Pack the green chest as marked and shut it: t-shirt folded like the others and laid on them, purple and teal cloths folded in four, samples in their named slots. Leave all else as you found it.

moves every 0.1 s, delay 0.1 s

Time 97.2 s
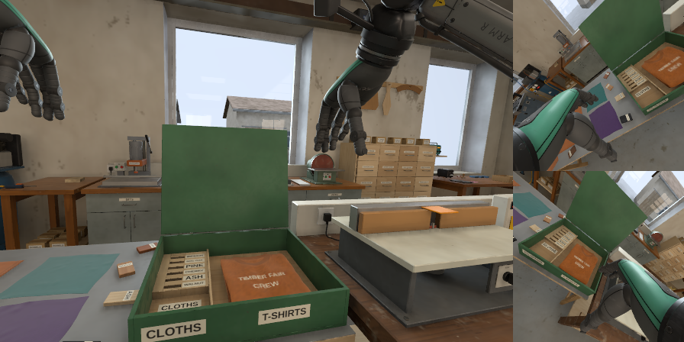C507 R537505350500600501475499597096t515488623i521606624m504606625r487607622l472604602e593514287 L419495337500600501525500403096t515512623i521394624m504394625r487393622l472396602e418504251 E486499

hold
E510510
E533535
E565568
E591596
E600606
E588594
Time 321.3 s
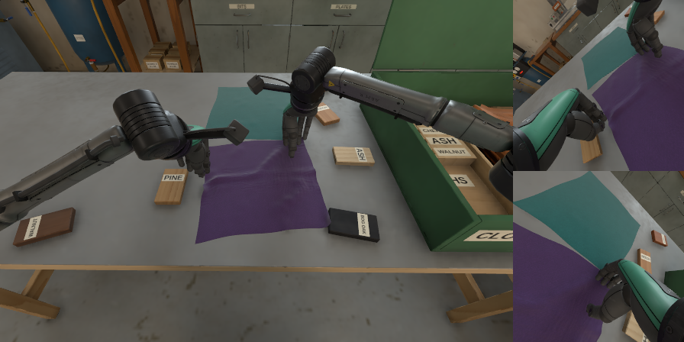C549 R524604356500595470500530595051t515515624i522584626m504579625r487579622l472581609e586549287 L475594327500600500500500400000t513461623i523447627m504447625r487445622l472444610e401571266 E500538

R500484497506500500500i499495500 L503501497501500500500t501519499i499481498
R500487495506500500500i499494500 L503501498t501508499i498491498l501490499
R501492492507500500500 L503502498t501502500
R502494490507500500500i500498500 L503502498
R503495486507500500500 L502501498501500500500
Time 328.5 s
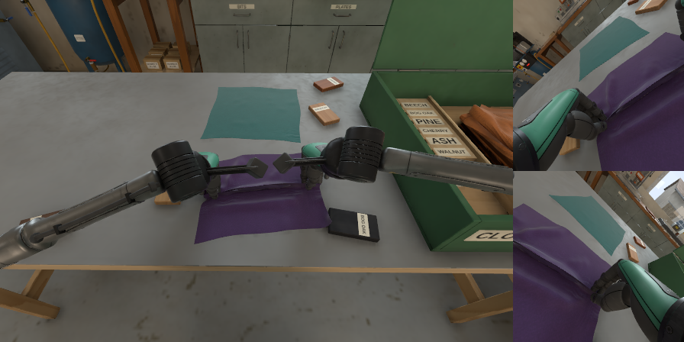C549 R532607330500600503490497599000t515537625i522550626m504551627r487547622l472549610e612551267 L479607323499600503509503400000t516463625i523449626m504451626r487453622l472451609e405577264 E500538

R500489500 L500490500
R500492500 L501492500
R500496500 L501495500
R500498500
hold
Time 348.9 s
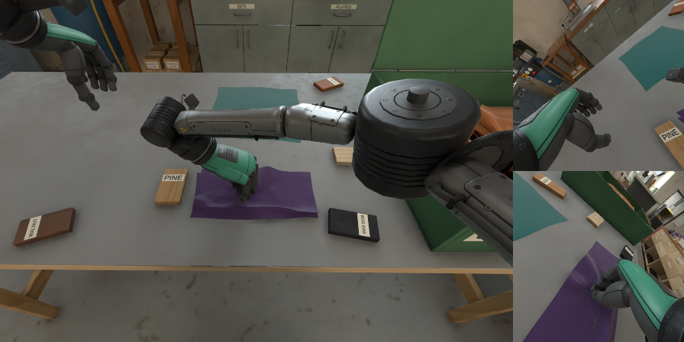C549 R494608326504600500600496500000t514544624i522550626m503546625r487547622l472548610e541543292 L429561347499600500500500400050t515486625i521421626m504421625r488420622l472419609e388554260 E500538

R502490500e502489501
R502488500e502487501
R502488500e502488501
R502489500t501499500i499499499m501504500r500504500l500503500e502490501
R502491500l500504500
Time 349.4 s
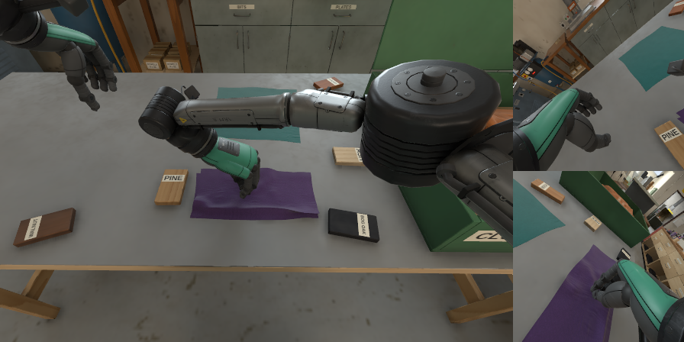C549 R495603326504600500600496500000t514544624i522551626m503546625r487547622l472548610e542539292 L429562347499600500500500400050t515486625i521421626m504421625r488420622l472419609e388554260 E500538

R501493500t501501500i499498499
Rt502512496i499492497m501498499
Rt501507498i499495499m500499500
Rt501503499i499496499
Ri499497499m500500499
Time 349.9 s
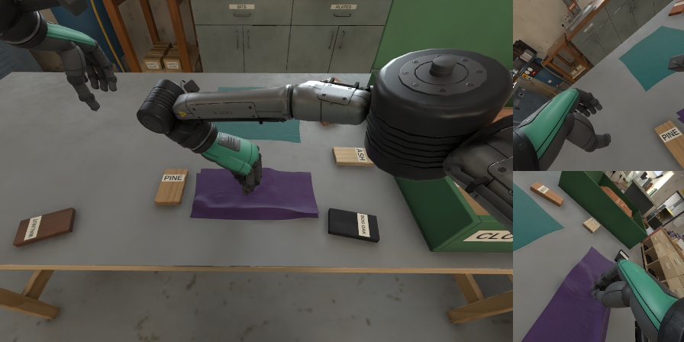C549 R495601326504600500600496501000t515544624i521552626m504550625r487551622l472552610e542537292 L429561347499600500500500400050t515486625i521421626m504421625r488420622l472419609e388554260 E500538

Rt500500499i500498499m500500499
hold
Rt501503498
Rt501505498i500500499
hold
R501500500t501501500i500504501m500503501r500503501l500504500
R502500500t501489501i501515503m500510501r500510501l498512501
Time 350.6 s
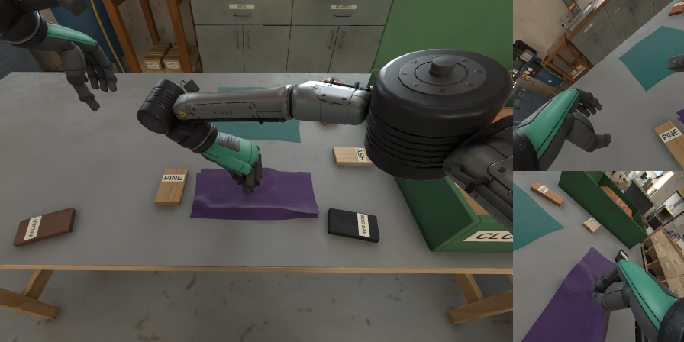C549 R495601326504600500600496501000t513541624i521549625m504550624r487551622l472552610e542537292 L429562347499600500500500400050t515486625i521421626m504421625r488420622l472419609e388554260 E500538

R503500500500499501500t501476500i502527501m500521501r500520501l498523501
R503500500t501474500i501528500m500523500r500523500l500523500
R503500500i500519498m500516500r501515499l502516499
R503500499t500492500m500511500r500510499l502509498
R503500499t500498500i499503499r500505499l501504499
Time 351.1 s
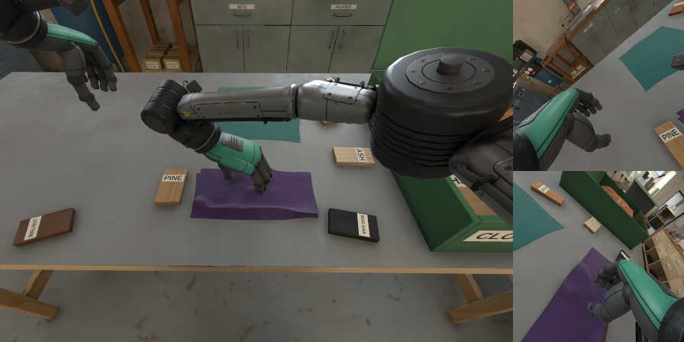C549 R496601326503600500600497501045t515516624i522577626m504574625r487575622l471578610e544537293 L429562347499600500500500400050t515486625i521421626m504421625r488420622l472419609e388554260 E500538

R503500500500499500500t500501500
R503500500500499501500
R504501500
R504500500
R503500500500499500500
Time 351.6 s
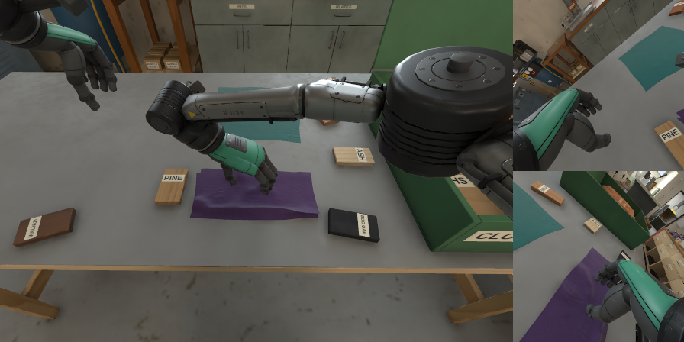C549 R498601326502600500600498502050t515514624i521580625m504579626r487580621l472582609e546536293 L429562347499600500500500400050t515486625i521421626m504421625r488420622l472419609e388554260 E500538

R503500499
R503501499
R503501500500500501500
R503500500500499501500
R503500500
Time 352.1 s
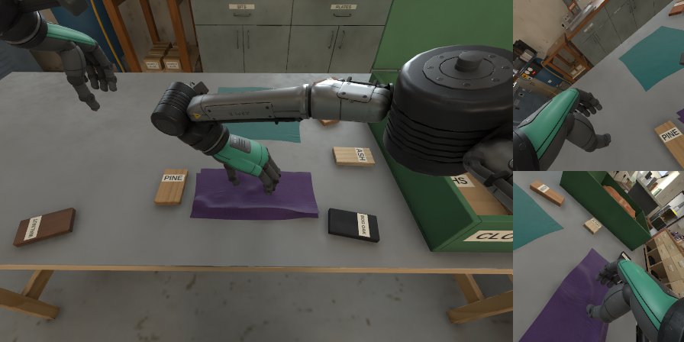C549 R499602326502600500600498503050t515515624i521580625m504579626r487580621l472582609e548536293 L429562347499600500500500400050t515486625i521421626m504421625r488420622l472419609e388554260 E500538

hold
hold
hold
R500502500
R500505500
R500508500
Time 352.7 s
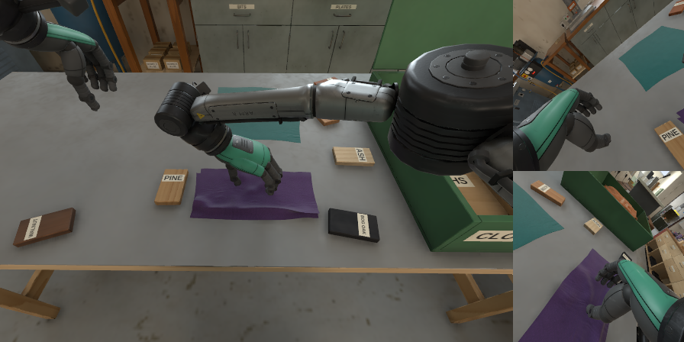C549 R500602326501600500600499504050t515515624i521580625m504579626r487580621l472582609e549536293 L429562347499600500500500400050t515486625i521421626m504421625r488420622l472419609e388554260 E500538

R500509499
R500510499
R500510499
R500509500e500511500
R500507500e501512500
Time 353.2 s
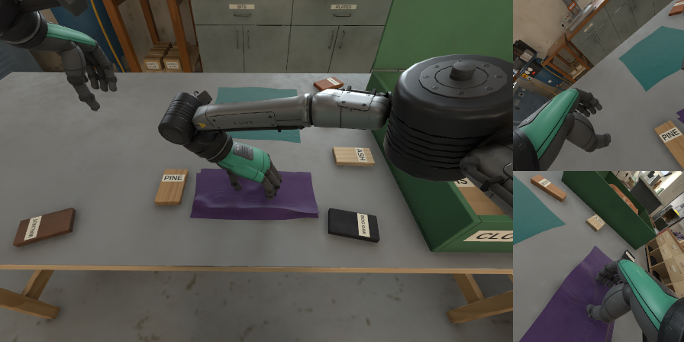C549 R500607326501600500600499504050t515515624i521580625m504579626r487580621l472582609e549539293 L429562347499600500500500400050t515486625i521421626m504421625r488420622l472419609e388554260 E500538

R500504500e501509500
Rt501499500
hold
hold
R499503500t501505500i500495500m500495500r500495500l500495500
R498503500e497507499
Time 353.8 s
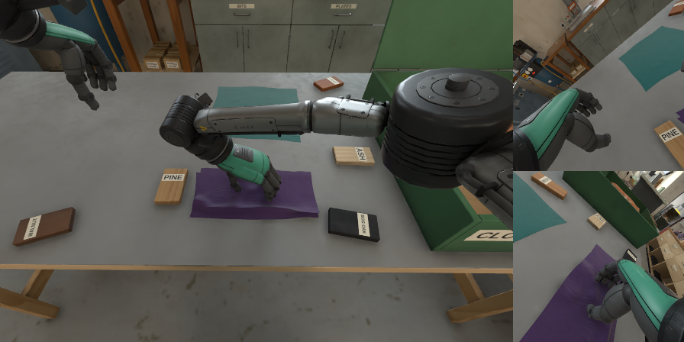C549 R500607326500600500600500504050t514515624i521579625m504580625r487580621l472582609e549541293 L429561347499600500500500400050t515486625i521421626m504421625r488420622l472419609e388554260 E500538

R497503499i500495500m500495500r500495500l500495500e495509499
R497503499t501504500i500495500m500495500r500495500l500495500e496509498
R497503500i500495500m500495500r500495500l500495500e496506499
R497503500t500503501i500495500m500495500r500495500l500495500
R496503500t500503501i500495500m500495500r500495500l500495500
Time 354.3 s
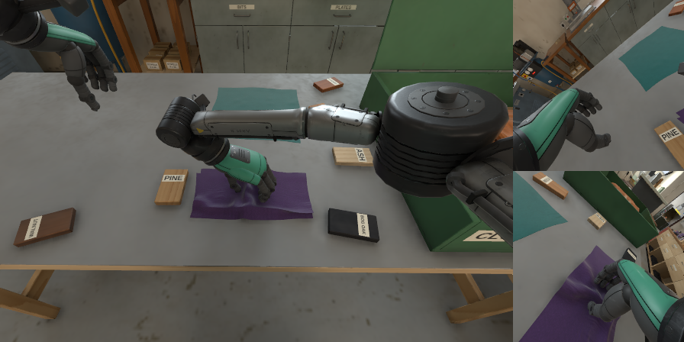C549 R498608326501600500600499504036t514521624i521571625m504572625r487571621l472573609e548544293 L429561347499600500500500400050t515486625i521421626m504421625r488420622l472419609e388554260 E500538

R496503500t500503501i500495500m500495500r500495500l500495500
R497503499t501504500i500495500m500495500r500495500l500495500
R497503499t501504500i500495500m500495500r500495500l500495500
R497504499t501504500i500495500m500495500r500495500l500495500
R497503500i500495500m500495500r500495500l500495500
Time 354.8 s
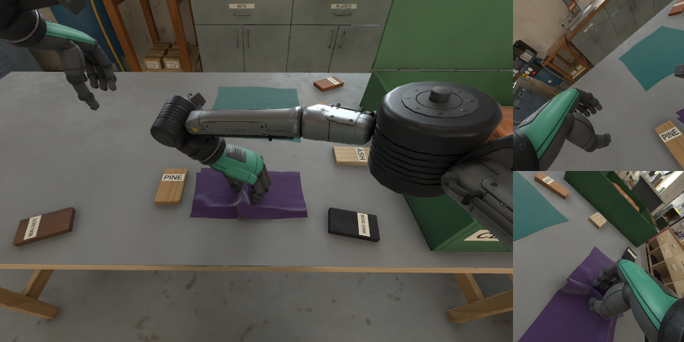C549 R497607326501600500600499504021t515528624i521563625m504564626r487563622l472565609e546544293 L429561347499600500500500400050t515486625i521421626m504421625r488420622l472419609e388554260 E500538

R497503500t500503501i500495500m500495500r500495500l500495500
R496503500t500503501i500494500m500494500r500495500l500495500
R496503500t500503501i500494500m500494500r500495500l500495500
R497504500t501504500i500494500m500494500r500495500l500495500
R497504499t501505500i500494500m500494500r500495500l501494500
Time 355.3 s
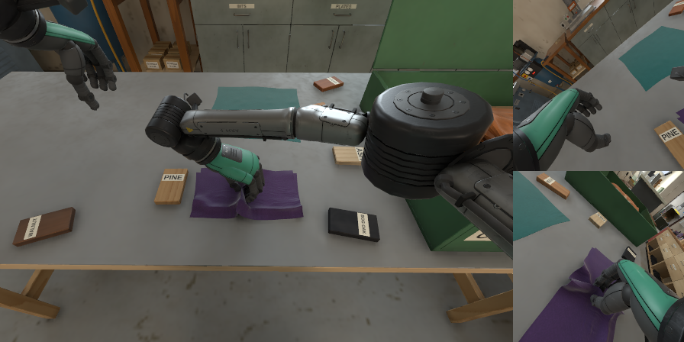C549 R495607326501600500600499504006t514535624i521556626m504557626r487556622l472558609e544544292 L429561347499600500500500400050t515486625i521421626m504421625r488420622l472419609e388554260 E500538

R496504499t501505500i500494499m500494499r500495500l501494500
Rt501505500i500493498m500493499r500495500l500494500
Rm500498499r500495500l500496500
Rt501508497i499493497m501496498
Rt501515495i498489496m501494497
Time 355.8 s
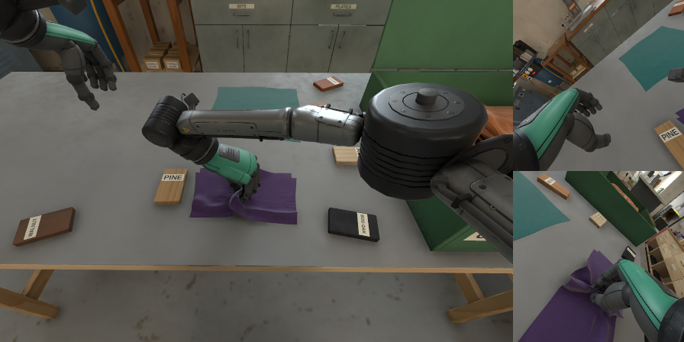C549 R494607326501600500600499504001t515537625i522553626m504554626r487548622l472550609e543544292 L429561347499600500500500400050t515486625i521421626m504421625r488420622l472419609e388554260 E500538

Rt502520493i498486495m501492497
Rm500492497
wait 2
Rt502520492
hold
R500503500
R500500500
R501496500
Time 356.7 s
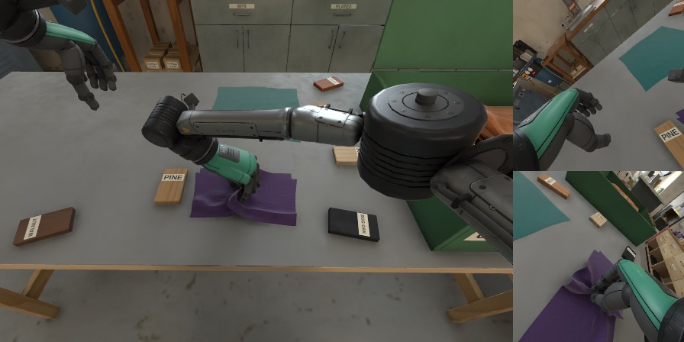C549 R494607326501600500600499504000t515537625i521551626m503553626r487547622l472549609e543544292 L429561347499600500500500400050t515486625i521421626m504421625r488420622l472419609e388554260 E500538

R502491500500499500500e503490501
R503485500e506485501
R503481500500498501500e505482502
R504480500e507482502
R505479501500498500500e506482502
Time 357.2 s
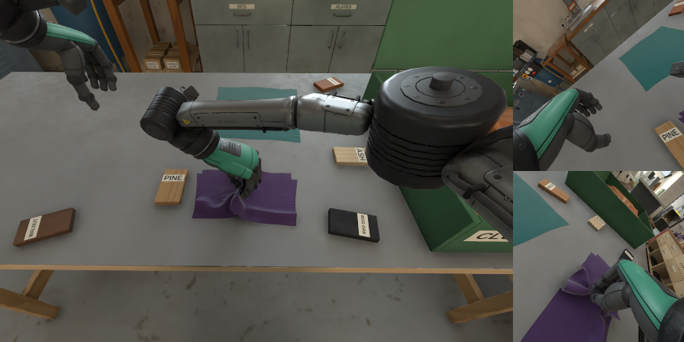C549 R495603326501600500600499506000t515537625i521551626m503552626r487547622l472549609e545540293 L429561347499600500500500400050t515486625i521421626m504421625r488420622l472419609e388554260 E500538

R506478501500498500500e508481501
R505478500500497500500e508482500
R506478500500497500500e507481500
R507479499499496500500e508478499
R508479500499496500500e508474498
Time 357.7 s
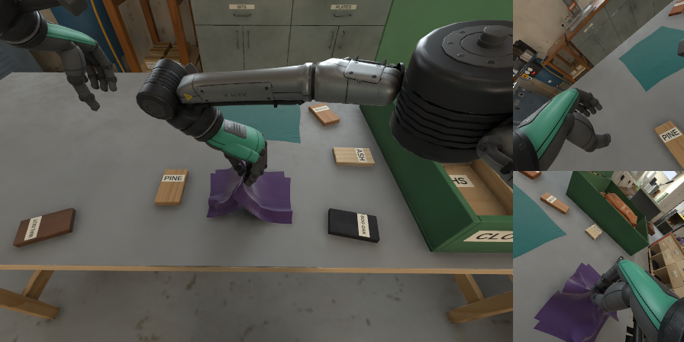C549 R497592326500600500600500510000t515537625i521551626m503552626r487547622l472549609e549531293 L429561347499600500500500400050t515486625i521421626m504421625r488420622l472419609e388554260 E500538

R508479501500497500500e508472496
R508480500500497500500e506475496
R508479500500497500500e507473494
R508479500499496500500e507473493
R509479500499494500500e507473492
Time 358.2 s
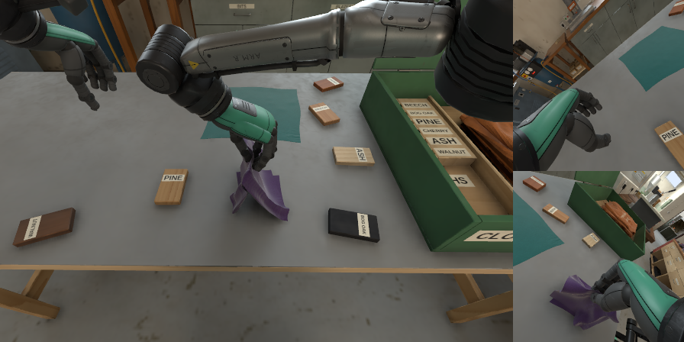C549 R501582326500600500599500516000t515537625i521551626m503552626r487547622l472549609e552517291 L429561347500600500500500400050t515486625i521421626m504421625r488420622l472419609e388554260 E500538

R509479500500492500500e510476492
R509480500500491500500e510478492
R508483500500492500500e509481492
R507483501500493500500e507480491
R506488500500495500500e506486493
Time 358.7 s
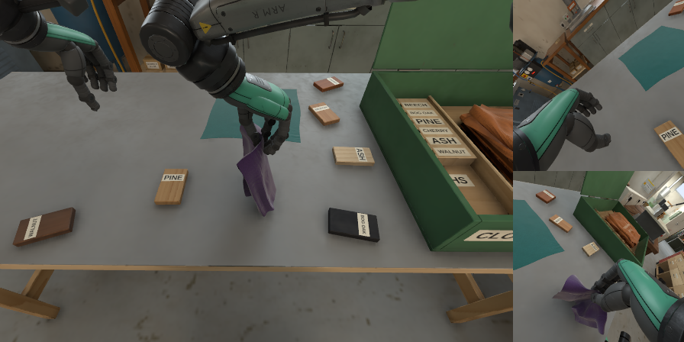C549 R505572326500600500596500529000t515537625i521551626m503551626r487547622l472549609e557505287 L429561347499600500500500400050t515486625i521421626m504421625r488420622l472419609e388554260 E500538

R504491499500496500500
R503494500
R501496500500499500500
hold
hold
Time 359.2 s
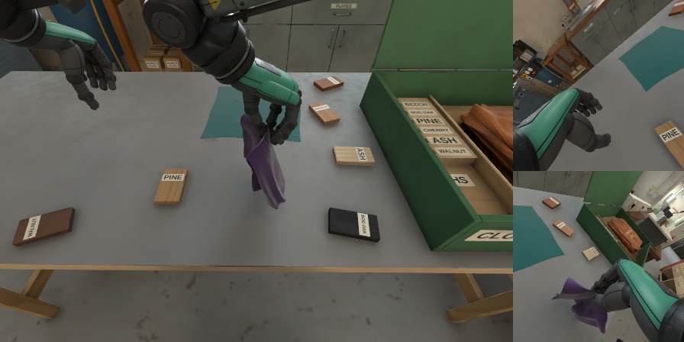C549 R507567326500600500594500534000t515537625i521551626m503551626r487547622l472549609e559501285 L429561347499600500500500400050t515486625i521421626m504421625r488420622l472419609e388554260 E500538

hold
hold
hold
hold
hold
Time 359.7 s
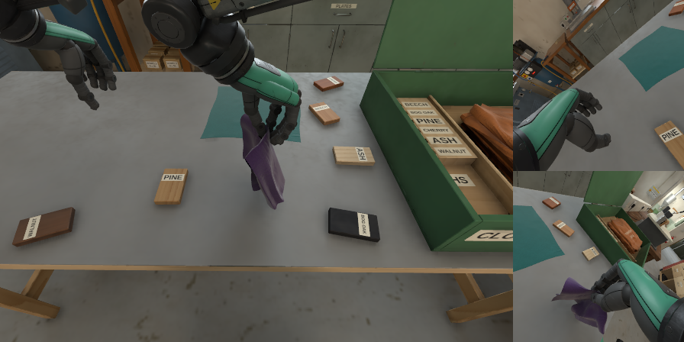C549 R507567326500600500594500534000t515537625i521551626m503551626r487547622l472549609e559501285 L429561347499600500500500400050t515486625i521421626m504421625r488420622l472419609e388554260 E500538

hold
hold
hold
R503497500500499500500
R505494499500497500500
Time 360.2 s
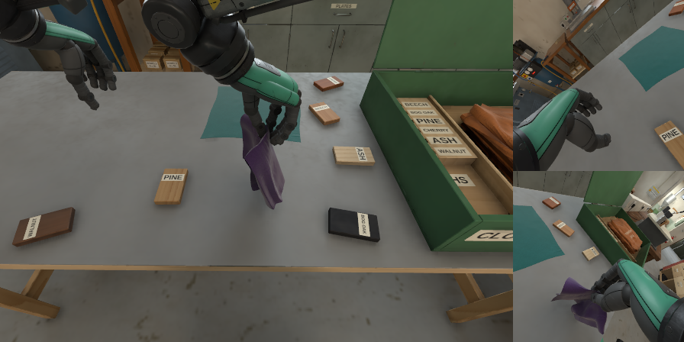C549 R507567326500600500594500534000t515537625i521551626m503551626r487547622l472549609e559501285 L429561347499600500500500400050t515486625i521421626m504421625r488420622l472419609e388554260 E500538

R508490499500496500500
R510487498500495500500
R514483498500494500500
R516481498500493500500e518484488
R519479498500492500500e520479483
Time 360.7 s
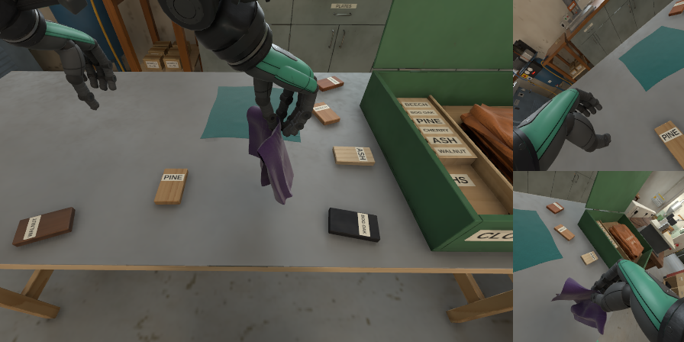C549 R512561325500600500591500542000t515537625i521551626m503551626r487547622l472549609e565498283 L429561347500600500500500400050t515486625i521421626m504421625r488420622l472419609e388554260 E500538

R522477497499491500500e523481482
R525476496499490500500
R526476496500489500500
R527478496500489500500
R528481495500489500500
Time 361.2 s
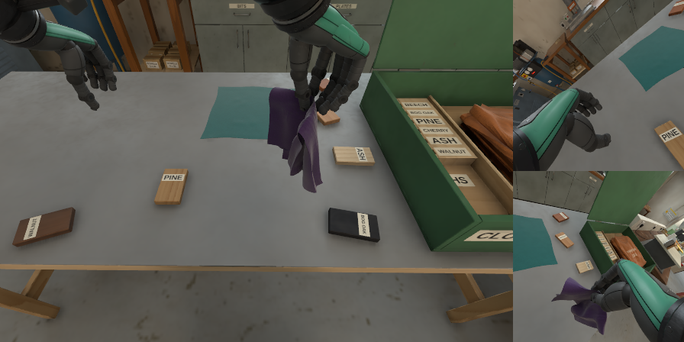C549 R524550324500600500582500557000t515537625i521551626m503551626r487547622l472549609e578490275 L429561347500600500500500400050t515486625i521421626m504421625r488420622l472419609e388554260 E500538

R529484495500488500500
R530487495500488500500
R531491496499489500500
R531494496499489500500
R531496495499489500500
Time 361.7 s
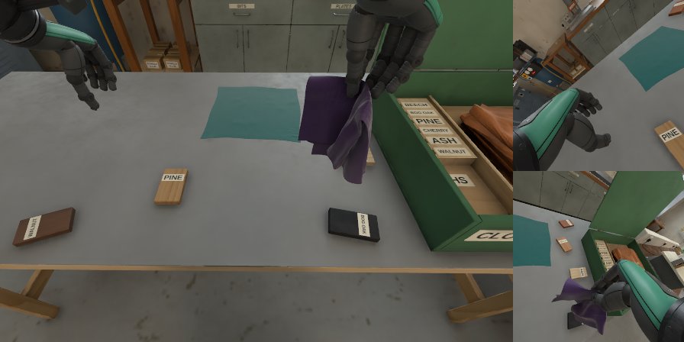C549 R539543322500600500569500572000t515537625i521551626m503551626r487547622l472549609e596492265 L429561347500600500500500400050t515486625i521421626m504421625r488420622l472419609e388554260 E500538

R533495494500488500500
R534495494500488500500
R535496494500489500500
R535497494500489500500
R535497494500489500500
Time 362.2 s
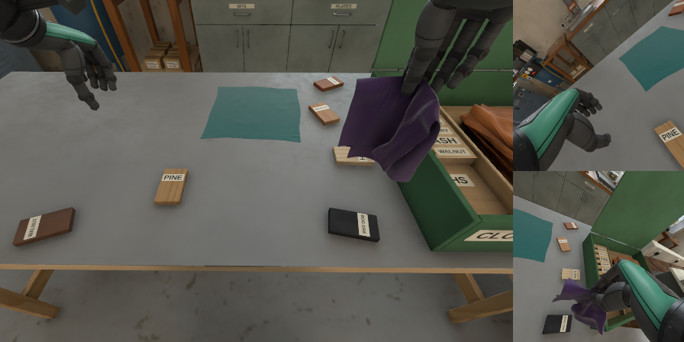C549 R556541319500600500553500585000t515537625i521551626m503551626r487547622l472549609e613501254 L429561347500600500500500400050t515486625i521421626m504421625r488420622l472419609e388554260 E500538

R535497494500488500500
R536498493500488500500
R536498493500488500500
R535498493500489500500
R535498494500489500500
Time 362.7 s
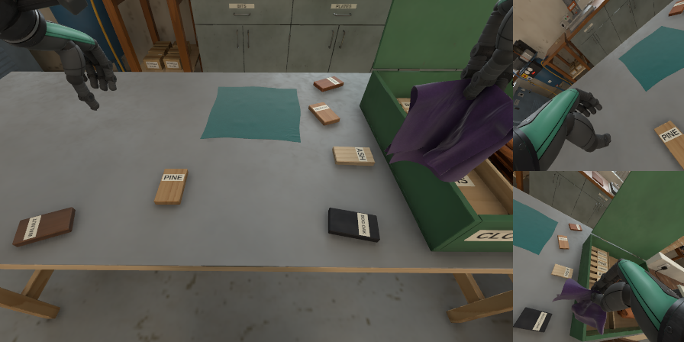C549 R574540316500600500535500594000t515537625i521551626m503551626r487547622l472549609e626516240 L429561347500600500500500400050t515486625i521421626m504421625r488420622l472419609e388554260 E500538

R534499494500489500500
R534500494500489500500
R533501493500490500500
R532505493500491500500
R531509494500492500500
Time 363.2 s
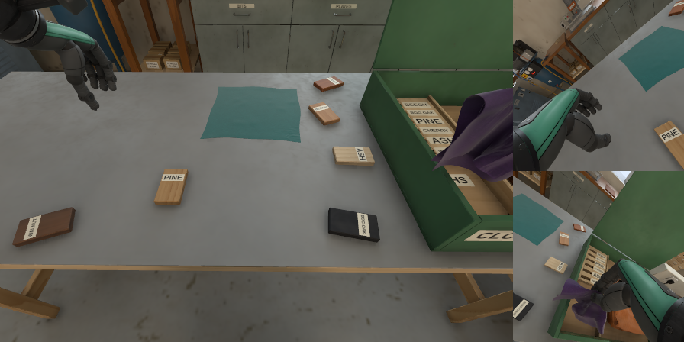C549 R591540313500600500518500598000t515537625i521551626m503551626r487547622l472549609e631530228 L429561347500600500500500400050t515486625i521421626m504421625r488420622l472419609e388554260 E500538

R529512494500492500500
R527513494500493500500
R524514495500494499500
R521513496500495499500
R517511496500495500500
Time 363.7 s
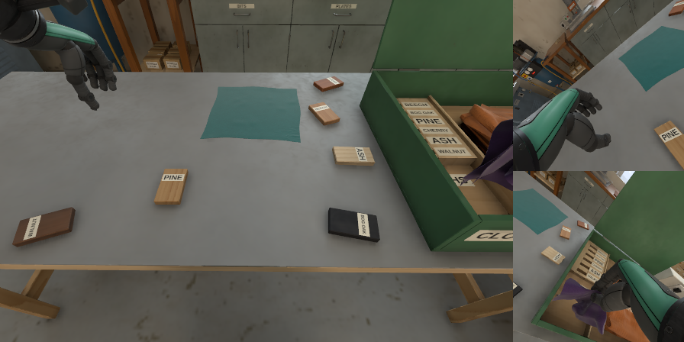C549 R605547310500600500505500600000t515537625i521551626m503551626r487547622l472549609e631541219 L429561347499600500500500400050t515486625i521421626m504421625r488420622l472419609e388554260 E500538

R514510496500496500500
R511508497500497500500
R508506498500498500500
R505503499
hold
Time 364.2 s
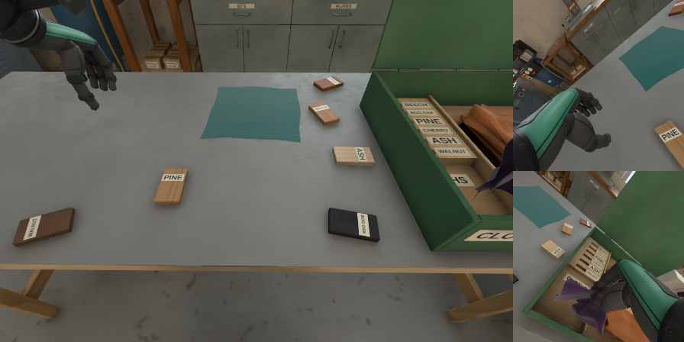C549 R611551309500600500500500600000t515537625i521551626m503551626r487547622l472549609e630546214 L429561347499600500500500400050t515486625i521421626m504421625r488420622l472419609e388554260 E500538

hold
hold
hold
E498500
E483500
